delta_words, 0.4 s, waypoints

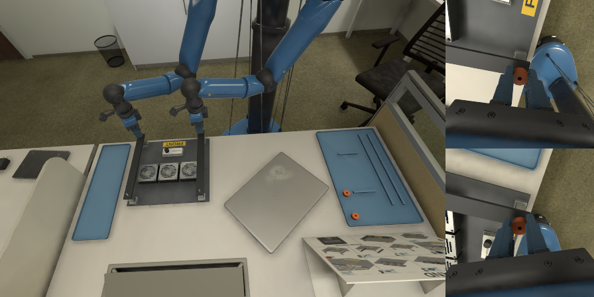R -425 740 607, 0 100 0, -46 0 89, 23. L -145 739 617, 0 100 0, -8 0 100, 23. Base. Camera 1598, -5 83 56, 100 6 0

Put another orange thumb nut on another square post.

R down 11 tipaway 0 close 23 L down 12 close 23 B500500500
